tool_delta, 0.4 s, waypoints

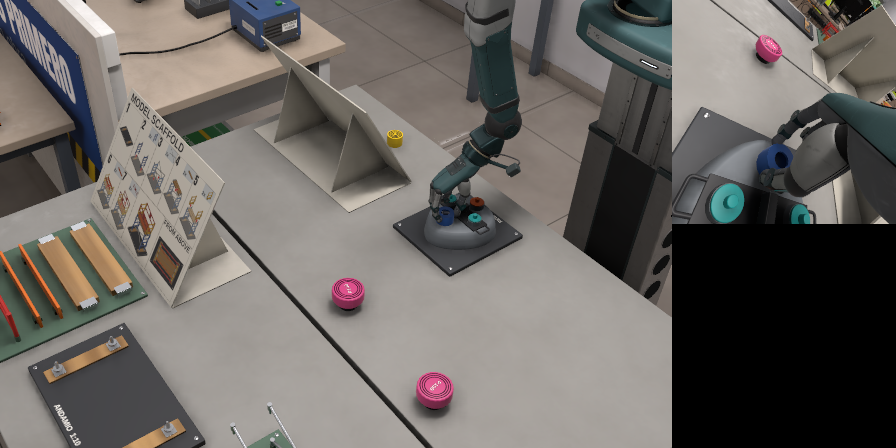R 248 1185 1398, 0 100 0, -95 0 -30, 18, tips 16 23 125, 24 67 125, 6 45 70. Base. Camera 1269, 0 66 75, 100 0 0

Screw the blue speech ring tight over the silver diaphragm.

R497499500500500500493t502497500i491504500m500500499 B500500500
